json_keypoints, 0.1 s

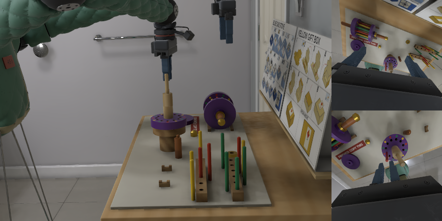R 695 -149 242, 0 0 -100, -30 -95 0, 16. L 895 -109 352, 0 0 -100, 0 -100 0, 110. Camera 647 -1591 509, 2 97 -26, 100 -4 -5
{"right": {"points": [694.5, -149.9, 362.4, 700.1, -132.1, 242.5, 689.1, -166.6, 242.4]}, "left": {"points": [895.4, -109.2, 471.8, 895.2, -173.8, 351.6, 895.2, -43.8, 352.0]}}

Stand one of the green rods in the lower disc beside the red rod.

{"right": {"points": [699.6, -161.3, 399.9, 705.5, -143.4, 280.0, 693.9, -177.8, 279.8]}, "left": {"points": [895.0, -108.9, 472.0, 894.8, -173.4, 351.8, 894.7, -43.4, 352.3]}}
